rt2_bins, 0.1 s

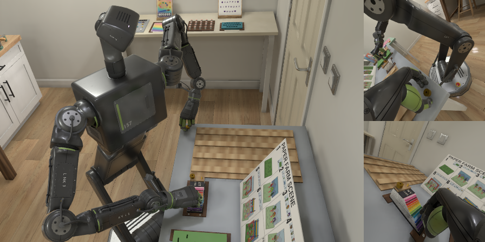R 329 32 42, -2 40 -92, 41 84 36, 0, tips 21 44 80, 17 48 125, 6 44 74, -10 40 66, -22 38 60. L -30 353 18, 0 0 -100, -28 96 0, 34, tips 15 -22 125, 24 -71 125, 6 -71 125, -10 -40 66, -21 -39 60. Base. Camera 914 -488 1069, -59 51 -63, 69 72 -7

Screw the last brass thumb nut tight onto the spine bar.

0 128 128 128 128 128 128 255 128 128 128 128 128 128 128 128 128 128 128 128 128 128 128 128 128 128 128 128 128 171 128 126 128 128 129 128 128 130 128 128 128 128 128 128 128 128 128 128
